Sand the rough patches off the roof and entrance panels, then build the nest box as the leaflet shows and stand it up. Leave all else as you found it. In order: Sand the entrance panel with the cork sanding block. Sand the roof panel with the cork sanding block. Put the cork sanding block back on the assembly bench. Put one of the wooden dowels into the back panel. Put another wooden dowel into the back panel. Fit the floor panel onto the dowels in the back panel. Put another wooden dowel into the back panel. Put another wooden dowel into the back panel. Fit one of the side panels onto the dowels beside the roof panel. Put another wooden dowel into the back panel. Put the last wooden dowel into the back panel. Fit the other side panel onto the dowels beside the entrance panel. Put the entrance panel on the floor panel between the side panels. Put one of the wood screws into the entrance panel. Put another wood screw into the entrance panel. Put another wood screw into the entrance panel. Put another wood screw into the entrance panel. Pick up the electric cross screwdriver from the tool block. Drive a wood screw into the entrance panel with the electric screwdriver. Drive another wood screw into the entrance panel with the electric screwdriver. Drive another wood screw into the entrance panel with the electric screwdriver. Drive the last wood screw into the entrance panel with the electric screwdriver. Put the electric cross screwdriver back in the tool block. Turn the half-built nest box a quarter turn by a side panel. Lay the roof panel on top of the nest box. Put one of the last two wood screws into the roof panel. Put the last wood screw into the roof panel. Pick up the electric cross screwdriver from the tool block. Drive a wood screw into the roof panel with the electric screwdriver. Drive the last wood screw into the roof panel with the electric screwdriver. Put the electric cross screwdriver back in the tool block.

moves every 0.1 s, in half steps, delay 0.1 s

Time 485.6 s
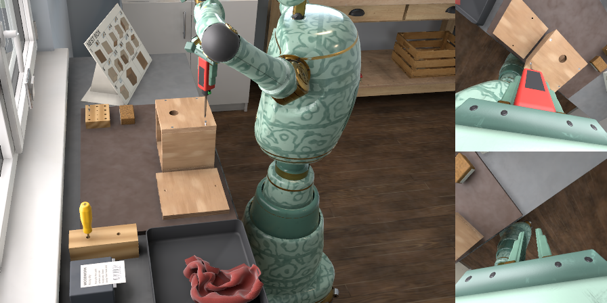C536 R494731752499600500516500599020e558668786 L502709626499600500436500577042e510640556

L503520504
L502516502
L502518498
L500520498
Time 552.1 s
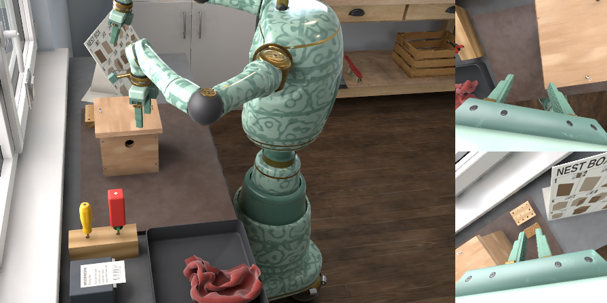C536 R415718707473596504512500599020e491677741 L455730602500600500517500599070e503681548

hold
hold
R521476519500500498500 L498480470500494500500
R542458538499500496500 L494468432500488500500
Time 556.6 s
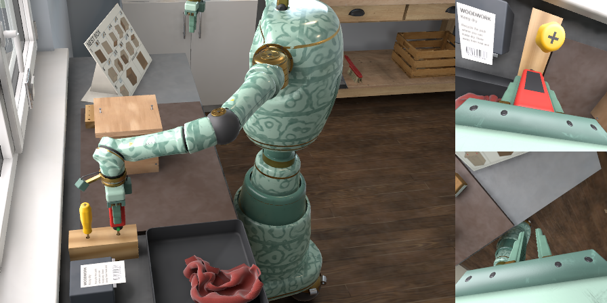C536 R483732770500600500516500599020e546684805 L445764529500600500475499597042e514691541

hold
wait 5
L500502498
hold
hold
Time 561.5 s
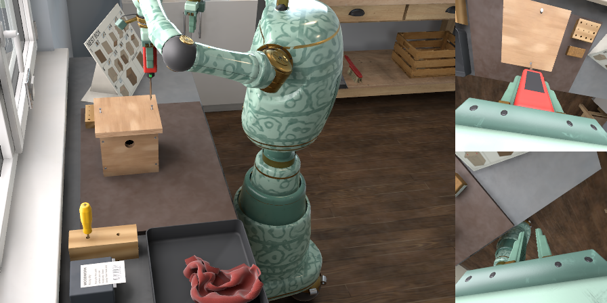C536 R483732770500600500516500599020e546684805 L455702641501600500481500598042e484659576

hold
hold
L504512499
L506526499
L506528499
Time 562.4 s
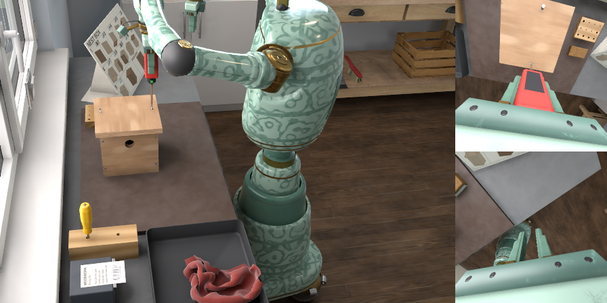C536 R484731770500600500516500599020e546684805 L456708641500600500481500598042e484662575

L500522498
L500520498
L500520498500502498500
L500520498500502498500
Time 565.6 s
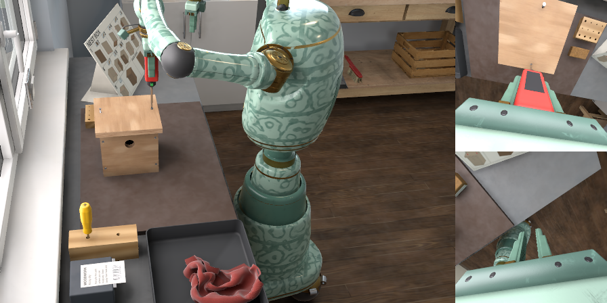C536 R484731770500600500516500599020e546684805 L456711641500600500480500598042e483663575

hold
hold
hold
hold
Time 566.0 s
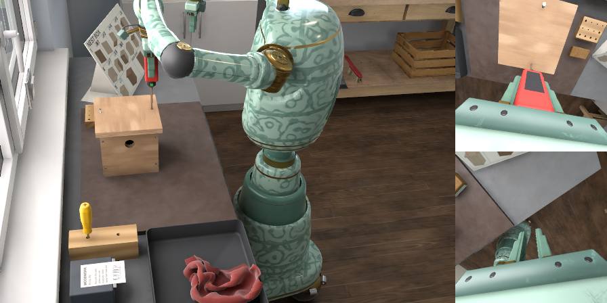C536 R484731770500600500516500599020e546684805 L456711641501600500480501598042e483664575

L500518500
hold
L500518500
hold
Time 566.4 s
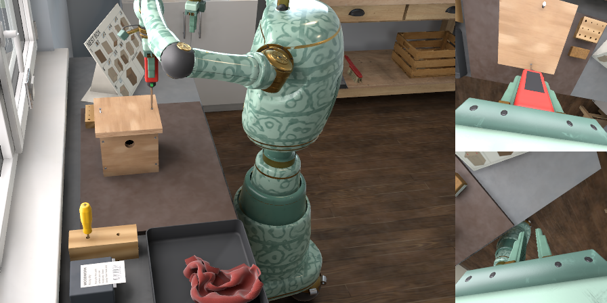C536 R484731770500600500516500599020e546684805 L456711641500600500480500598042e483664575

hold
hold
hold
L500518500
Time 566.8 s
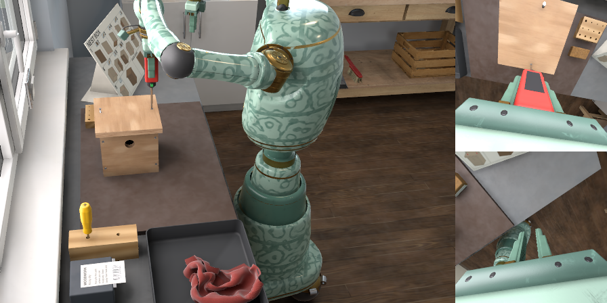C536 R484731770500600500516500599020e546684805 L456711641500600500480500598042e483664575

hold
hold
hold
hold
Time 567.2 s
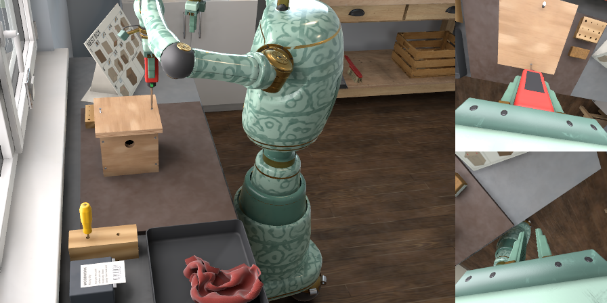C536 R484731770500600500516500599020e546684805 L456712641500600500480500598042e483664575

hold
hold
hold
hold
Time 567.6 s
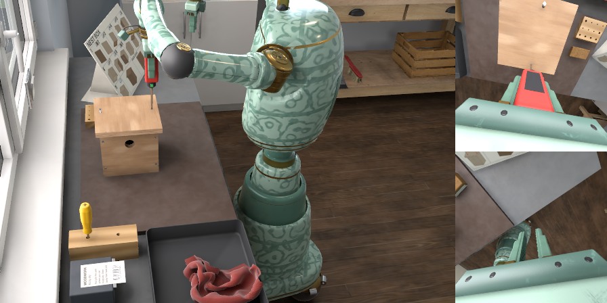C536 R484731770500600500516500599020e546684805 L456712641500600500480500598042e483664575

L500518500
hold
hold
Le495524495
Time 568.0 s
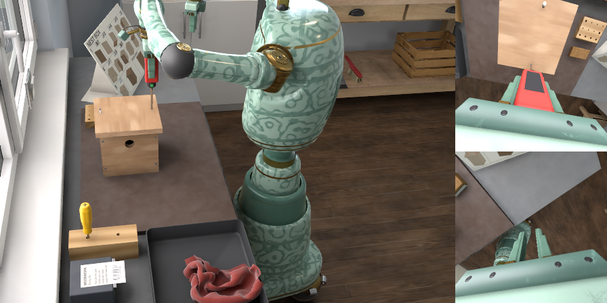C536 R484731770500600500516500599020e546684805 L456712641500600500480500598042e483664575

hold
hold
hold
hold
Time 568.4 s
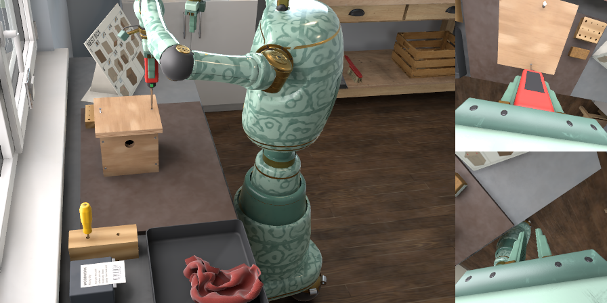C536 R484731770500600500516500599020e546684805 L456712641500600500479500598042e483665575

L498518500
hold
hold
L500520500
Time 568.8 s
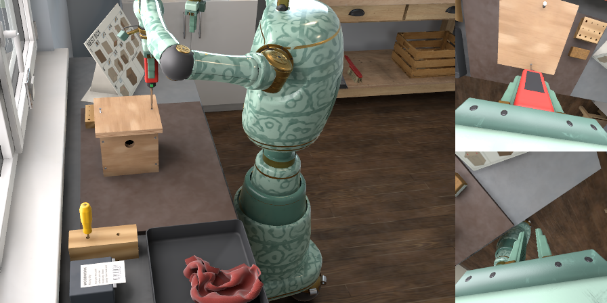C536 R484731770500600500516500599020e546684805 L456712641501600500479500598042e483665575

hold
hold
hold
hold
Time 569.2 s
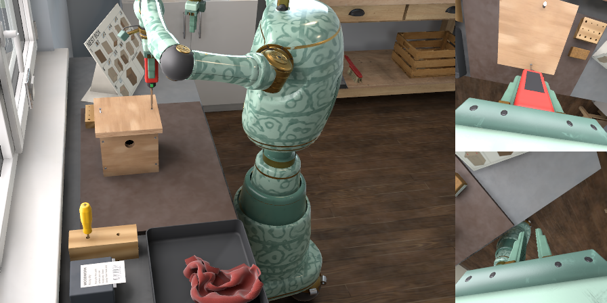C536 R484731770500600500516500599020e546684805 L456712641500600500479500598042e483665575

hold
hold
L500508500
L500496500
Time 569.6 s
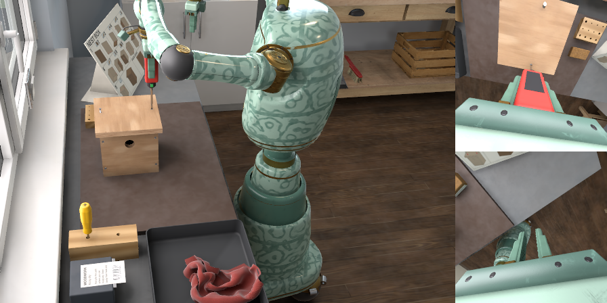C536 R484732770500600500516500599020e546684805 L456712641500600500480500598042e483665575

L500484500
L498472498
L477456493
L448446488
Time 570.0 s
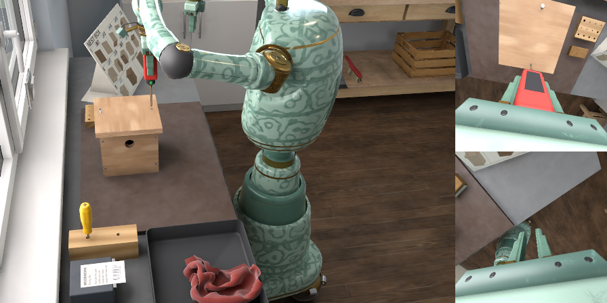C536 R484731770500600500516500599020e546684805 L454707641501600500481500598042e483663575

L416460480
L395482475
L387496472
L387496472500500502500
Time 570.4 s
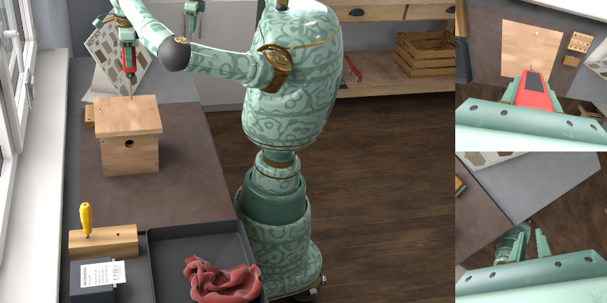C536 R483732770500600500516500599020e546684805 L437702637502600500481500598042e481662581

L391500472
L401504474
L439506483
hold
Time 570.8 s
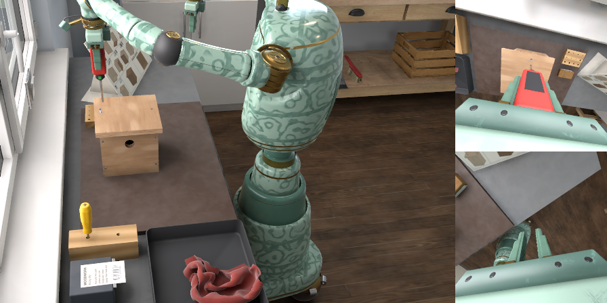C536 R483732770500600500516500599020e546684805 L414703632502600501481500598042e475665597

L500496498
hold
hold
L502516502
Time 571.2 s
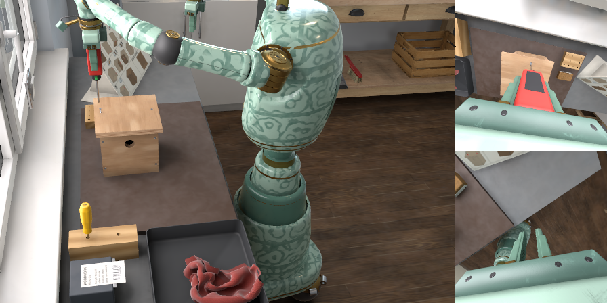C536 R483732770500600500516500599020e546684805 L414702631501600500481500598042e475665597

L507530503
L508530501
L504522499
L502516500
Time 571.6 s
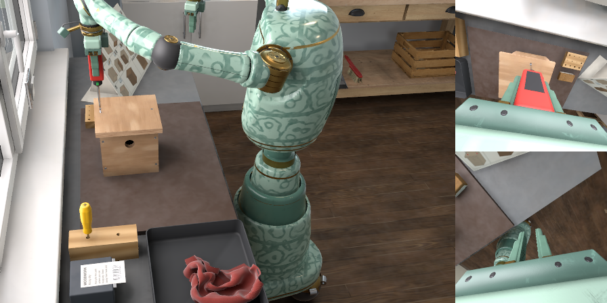C536 R483731770500600500516500599020e546684805 L415708632501600500481500598042e475668594

L502518502
L500520500
L498520500
L498522500
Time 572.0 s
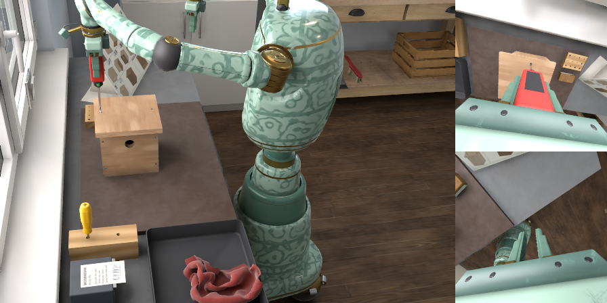C536 R484732770500600500516500599020e546684805 L415708632500600500481500598042e474669594

hold
L498522500
L498522500
L498522500
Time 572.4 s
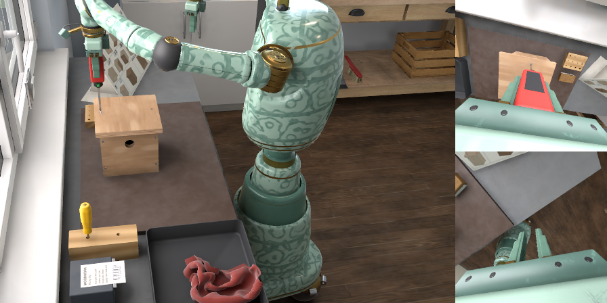C536 R484732770500600500516500599020e546684805 L415709632500600500481500598042e474669594

L498522500
L498522500
L498522500
L498522500
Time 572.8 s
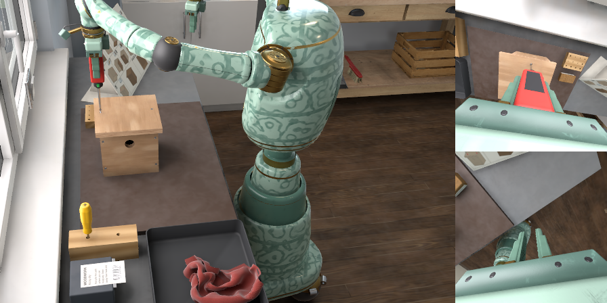C536 R484732770500600500516500599020e546684805 L415709632500600500481500598042e474669594

hold
hold
hold
hold
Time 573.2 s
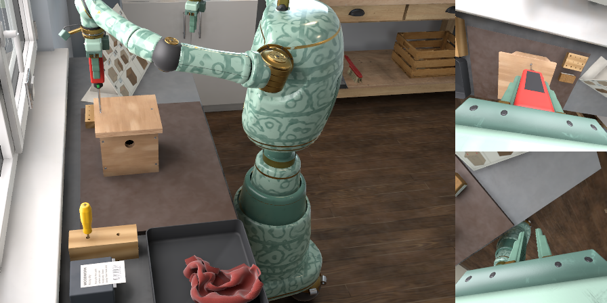C536 R484732770500600500516500599020e546684805 L415709632500600500480500598042e474669594

L498522500
L500524500
hold
L498524500
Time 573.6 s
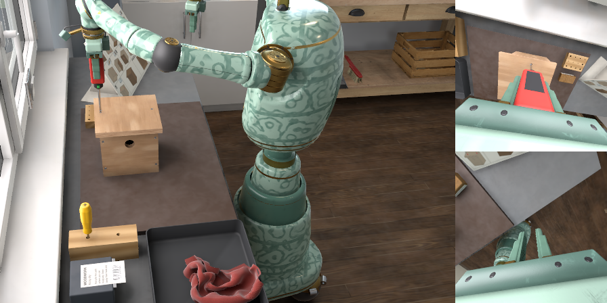C536 R484731770500600500516500599020e546684805 L415710632500600500480500598042e474670593

hold
L498524500
hold
hold
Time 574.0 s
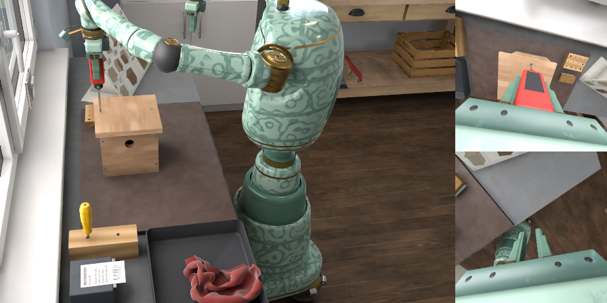C536 R484731770500600500516500599020e546684805 L415710632500600500480500598042e474670593

L498524500
hold
hold
hold
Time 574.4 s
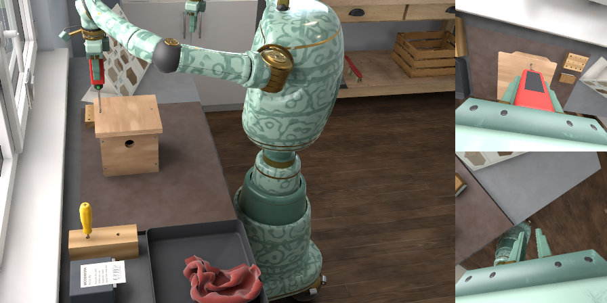C536 R484731770500600500516500599020e546684805 L415711632500600500480500598042e474670593

L498522500
L498522500
hold
L498522500
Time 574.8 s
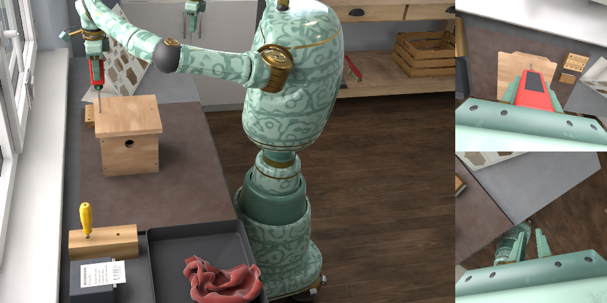C536 R484731770500600500516500599020e546684805 L415711632500600500480500598042e474670593

hold
hold
hold
hold
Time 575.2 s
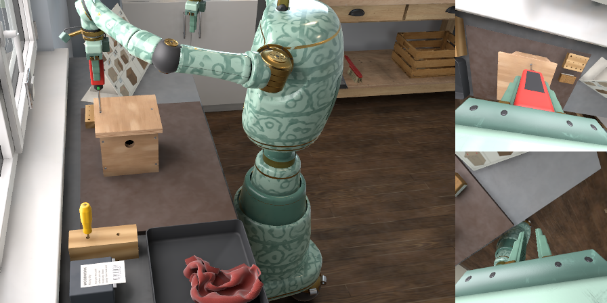C536 R484731770500600500516500599020e546684805 L415711632500600500480500598042e474670593

hold
L498520500
hold
hold
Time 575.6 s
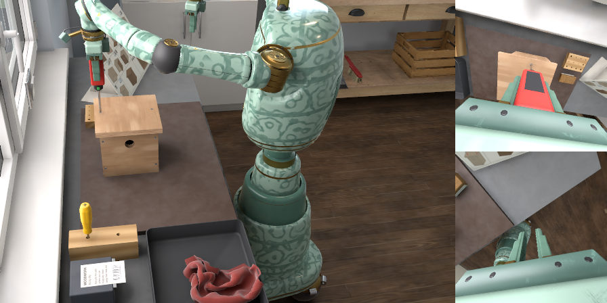C536 R484731770500600500516500599020e546684805 L415711632500600500480500598042e474670593

L498520500
hold
hold
hold
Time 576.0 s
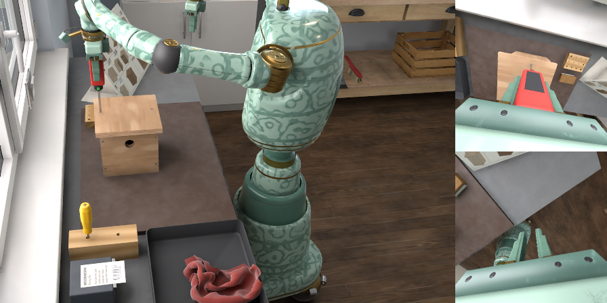C536 R484731770500600500516500599020e546684805 L415712632500600500480500598042e474670593

hold
L500520500
hold
hold
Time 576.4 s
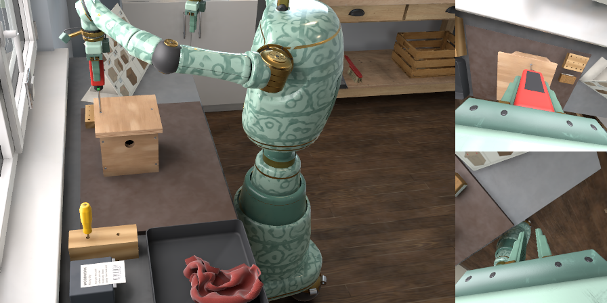C536 R484731770500600500516500599020e546684805 L415712632500600500480500598042e474670593

L498520500
hold
hold
hold
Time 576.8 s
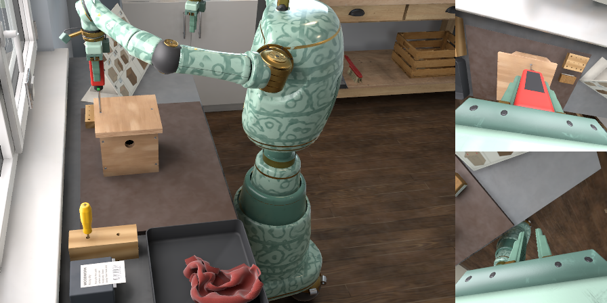C536 R484731770500600500516500599020e546684805 L415712632500600500480500598042e474671593

hold
hold
hold
L498520500
hold
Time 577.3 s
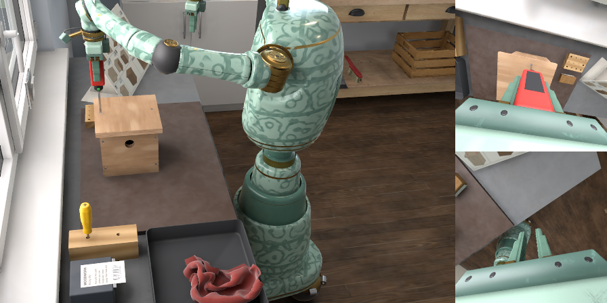C536 R484731770500600500516500599020e546684805 L415712632500600500480500598042e474671593

L498522500
hold
hold
hold
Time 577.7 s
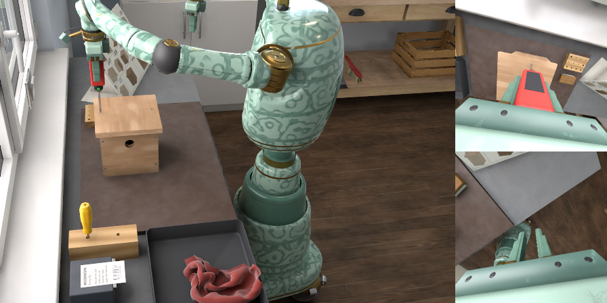C536 R484731770500600500516500599020e546684805 L415712632500600500479500598042e474671593

hold
hold
hold
L498518500
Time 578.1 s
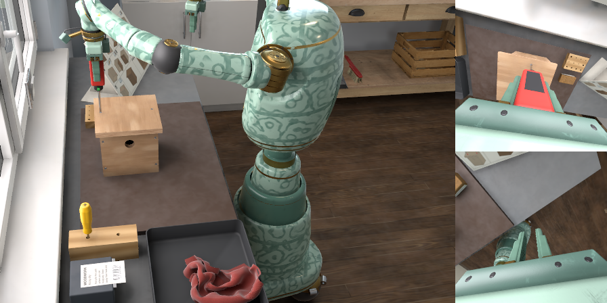C536 R484731770500600500516500599020e546684805 L415712632500600500479500598042e474671593

L498502500
L498482500
L500460500
L502450502
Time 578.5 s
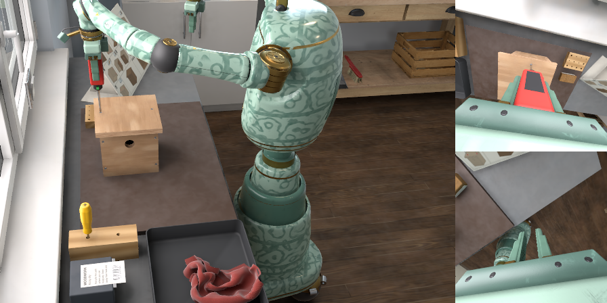C536 R483732770500600500516500599020e546684805 L414709632501600500481500598042e474669594

L504464501
L502486500
hold
hold
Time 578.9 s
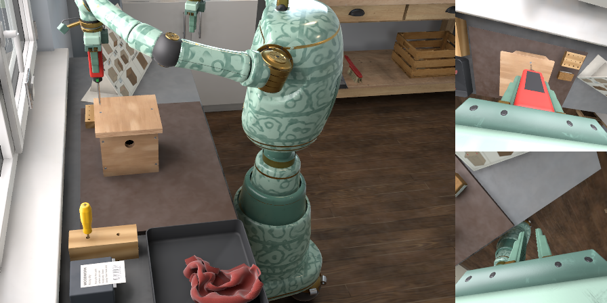C536 R483732770500600500516500599020e546684805 L415704632501600500481500598042e475666595

hold
hold
hold
L504498499
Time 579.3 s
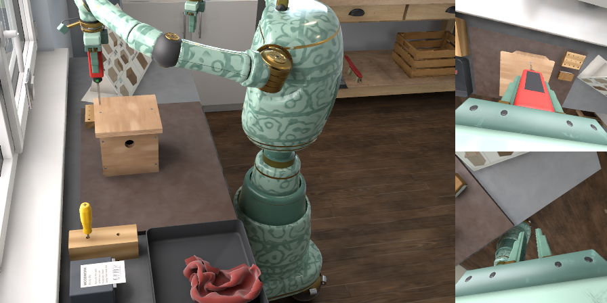C536 R483732770500600500516500599020e546684805 L415704632501600500481500598042e475666595

hold
hold
hold
hold
L509486468
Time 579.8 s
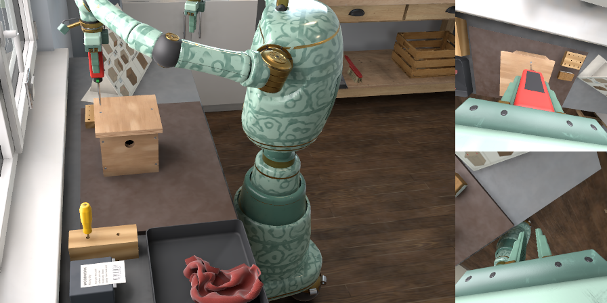C536 R483732770500600500516500599020e546684805 L415704632501600500481500598042e475666595

L520478432
L530494401500498500500
L534522388
L537540381500498500500
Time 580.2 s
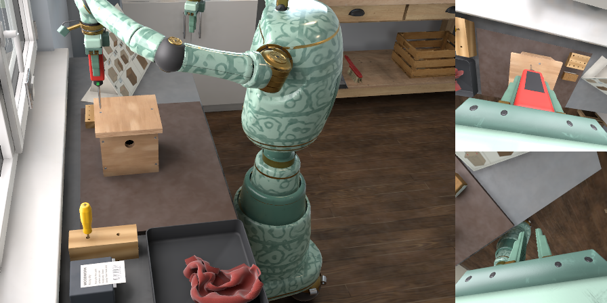C536 R483732770500600500516500599020e546684805 L418703620500600500481500598042e478666584

L537542381500498500500
L537540381500498498500
L537540379500498498500
L535540382500498500500
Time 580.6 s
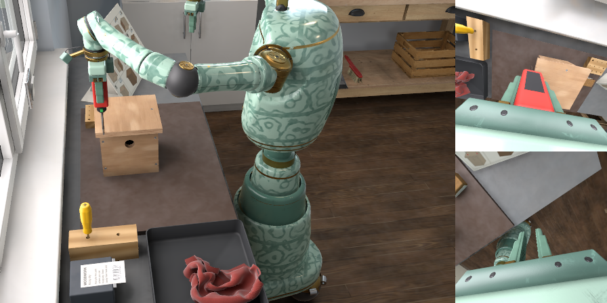C536 R483732770500600500516500599020e546684805 L426713592501600500479500598042e491675560

L537540381500498500500
L537540383
L535540384498496500500
L535540382
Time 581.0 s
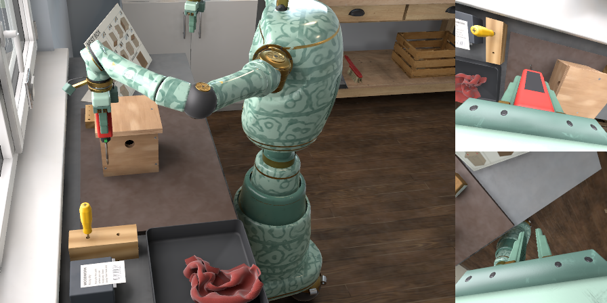C536 R483732770500600500516500599020e546684805 L432721570500600501478499598042e500680550

L535540384
L537540381500498500500
L536542388
L530558403500498500500
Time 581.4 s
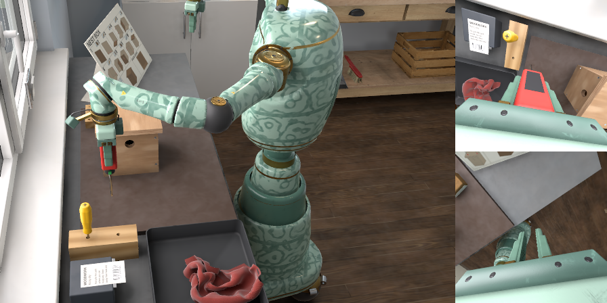C536 R483732770500600500516500599020e546684805 L440731542500600501476499597042e512685542

L523568424498498500500
L514548456498498500500
hold
hold
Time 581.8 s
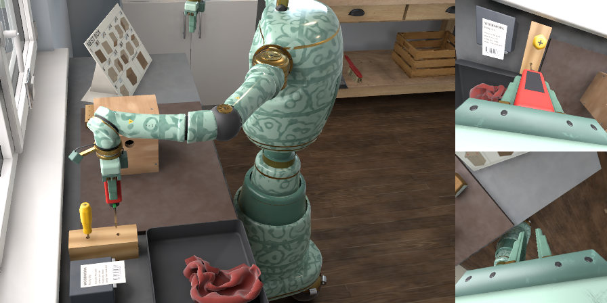C536 R483732769500600500516500599020e546684805 L444742528500600500475500597042e515688540

hold
L500498500
L500498500
L502506502
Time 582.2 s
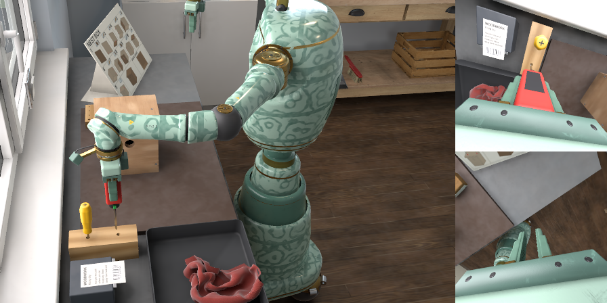C536 R483732770500600500516500599020e546684805 L444742528500600500475500597042e515688540

L505520507
L505528507
L503524504
L502518500
